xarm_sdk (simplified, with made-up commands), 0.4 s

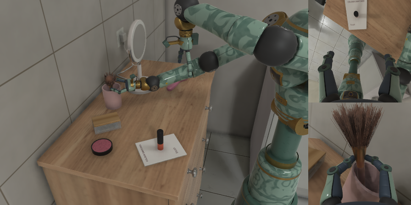R 626 -316 114, 100 2 9, -3 -88 48, 14, tips 0 -12 96, 0 13 96. L 411 -47 297, 0 0 -100, 0 -100 0, 83, tips 0 50 96, 0 -49 97. Camera 649 629 641, -17 -82 -55, -97 22 -3
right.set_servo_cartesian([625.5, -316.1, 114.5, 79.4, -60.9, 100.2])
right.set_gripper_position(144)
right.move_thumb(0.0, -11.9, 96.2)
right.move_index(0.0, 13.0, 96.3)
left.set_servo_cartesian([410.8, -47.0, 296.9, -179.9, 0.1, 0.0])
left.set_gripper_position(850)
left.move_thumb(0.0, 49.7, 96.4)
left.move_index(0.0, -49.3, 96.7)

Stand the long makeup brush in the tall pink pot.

right.set_servo_cartesian([624.9, -316.9, 114.6, 79.4, -60.9, 100.2])
right.set_gripper_position(158)
right.move_thumb(0.0, -14.3, 96.2)
right.move_index(0.0, 15.1, 96.3)
left.set_servo_cartesian([411.0, -46.9, 296.8, -179.9, 0.1, 0.0])
